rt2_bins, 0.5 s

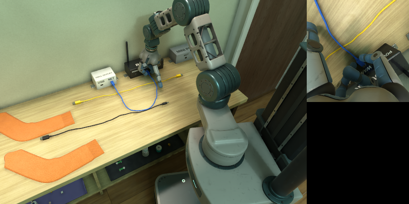R 241 -567 788, 4 -12 -99, 35 -93 13, 84, tips 0 -126 136, 18 0 157, 0 -23 98, -18 0 158. Base. Camera 371 372 1551, -12 -68 -73, -99 14 2

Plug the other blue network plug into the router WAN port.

0 126 134 126 125 127 128 122 128 128 128 128 128 128 128 128 128 128 128 128 128 128 128
